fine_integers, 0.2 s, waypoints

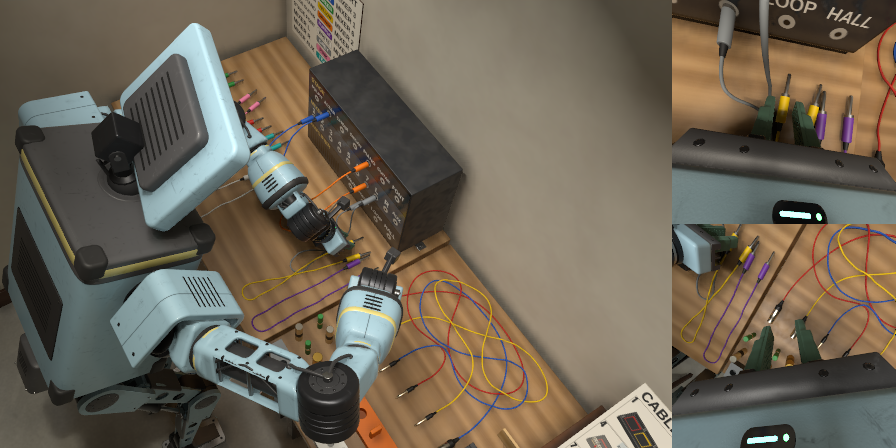R 473 -306 175, 26 27 -93, 70 -71 -1, 30. L 557 -82 29, 57 -4 -82, -7 -100 0, 24. Base. Camera -11 -792 1519, 32 43 -84, 84 -53 5
47346,-30557,17498,-27184,-11142,-5215,2981,55715,-8172,2878,29802,-997,9303,2429,0,0,0

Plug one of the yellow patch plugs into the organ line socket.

47329,-30640,17416,-27263,-11079,-5193,2913,55716,-8171,2279,29870,-909,9238,2427,37,16,4
